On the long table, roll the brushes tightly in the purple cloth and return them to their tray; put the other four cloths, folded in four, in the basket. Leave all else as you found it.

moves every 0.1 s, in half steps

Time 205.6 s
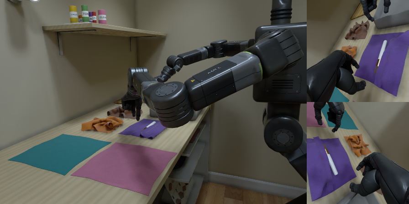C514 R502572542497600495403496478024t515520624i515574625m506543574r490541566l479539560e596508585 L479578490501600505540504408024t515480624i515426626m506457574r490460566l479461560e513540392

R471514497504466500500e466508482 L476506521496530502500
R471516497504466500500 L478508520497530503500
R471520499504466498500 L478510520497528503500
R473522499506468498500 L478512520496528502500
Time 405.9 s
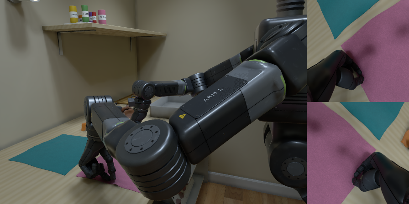C514 R488599456543588478417548527000t515534624i517550623m506544574r490540566l479539559e552548508 L465599401546588485582452469000t515467624i517449623m506457574r490460566l479461559e501547331

Rt500505500i499502502 Lt500495500i499497502
Rt500505500i499501502 Lt500495500i499498502
Rt500507500i500500501 Lt500494500
Rt501508499 Lt501493500i500499502
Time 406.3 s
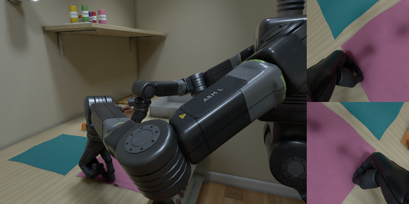C514 R488599456543588478417548527000t514537626i517547624m506544574r490540566l479539559e552548508 L465599401546587485582452469000t514463625i517452624m506457574r490460566l479461559e501547331

Rt501510499i500499500 Lt501491499i500500501
Rt501509498 Lt501490498
Rt502515495i502492497m500500499r500500499
Rt503524491i503483492m500500497r500500497l500500498 Lt502484496i501506498m500500499r500500499
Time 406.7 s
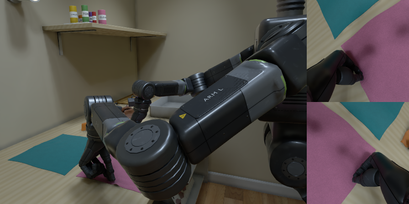C514 R488599456543588479417548527000t514538626i518547624m506544574r490540566l479539559e552548508 L465599401546587485582452469000t514462626i517453624m506457574r490460566l479461559e501547331

Rt504533485i505474485 Lt503474491i503515493m500500497r500500497l500499498
Rt505534484i505474484m500500497r500500497l500500497 Lt504465486i505524487l501500497
Rm500500497r500500497 Lt505463484i505526485m500500497r500500497l501500497
Ri505476485m500500497r500500497l501501498 Lt507463484i506526485m500500497r500500497l501499498
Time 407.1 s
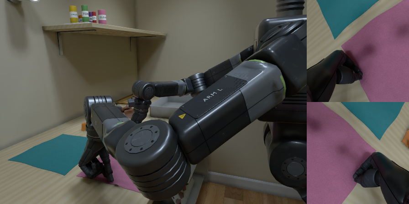C514 R488599456544587479417548527000t510541625i518545623m506544570r490540562l479539556e552548508 L465599401546587485582451469000t510459625i518454624m506457571r490460563l479461556e501547331

Rm500500497r500500497l501501498 Lt508465485m500500497r500500497l500500498
Rt510524489i503486491m500500497r500500497l500501498 Lm500500497r500500497l500500498
Rt509520490m500500497l500500498 Li504519488m500500497r500500497l500500498
Rm500500497r500501497l500500498 Lm500500497l500499498
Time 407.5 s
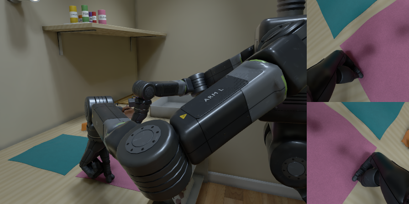C514 R489599456543587479417548527000t509550621i519536619m506544567r490540559l479541553e552548508 L466599401546587484582451469000t507452623i519461621m506455569r490460559l479460554e501547331

Ri503486491m500500497l500501498 Lm500500497r500499498l500499498
Rm500500497 Lm500500497r500499498
Rm500500497r499501499l500501499 Lm500500497l500499499
Lm500500497r499499499l500499499
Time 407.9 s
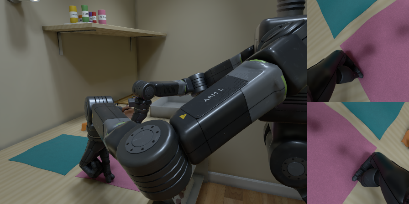C514 R489599456543587479417548527000t509550621i519536619m506545565r490541557l478541552e552548508 L466599401546587484582451469000t508451623i519461621m506453568r491459557l479459552e501547331

Rr500502499 Lr499499499l500499499
Rm500500499 Lr499499499
Lr500499499
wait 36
R504484500502500504500t509516493i502490494m500499500r499500501e500490509 L502484499502500504500t510478490i503513492m500501499r500500501l500500501
R506468499503502507500t507498500i499509503m500500502r500498503l501499503 L504468500503500507500t508498499i499494501m500503502r500500503l500500503
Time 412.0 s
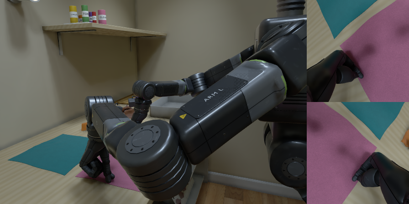C514 R489598456543588479416547528000t509551621i519536619m506545563r490543556l478542551e552547508 L466598401546588485582452469000t508450623i519461621m506453567r490457556l478458551e501546331

R508466499506502513500t505479503i496528506m500499506r500498505l501498507 L508464499506500515500t507518502i497476505m500504506r500502508l501502506
R510474498508502518500t504472503i496537505m500499506r500498508l500498505 L514472496509502520500t504531502i496466505m500502505r500501506l501502507
R514484496510502524500t504471504i496535506m500500506 L517484493510502524500t504529503i496469506r500501503
R515488495512502528500t505482502i498520502m500501504r500500504l500500502 L517488495511500526500t506520501i498480502m500500502r500500502l500501503
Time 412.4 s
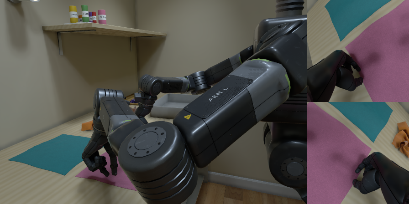C514 R490593456532593483412535531015t512526624i516569625m506544570r490540564l478540557e554546512 L467593400534593489587465466015t512474624i515432626m506456572r490459563l479460558e504545324

R515492495512502528500m500500502r500500502 L515490495512500528500r500500502
R514492496512504528500t502497500m500500502 L515490495512500528500r500500502e524494459
R514492496511504526500l500500501 L515492495511502526500m500500501
R512492497510502522500 L515494495510502524500r500501501
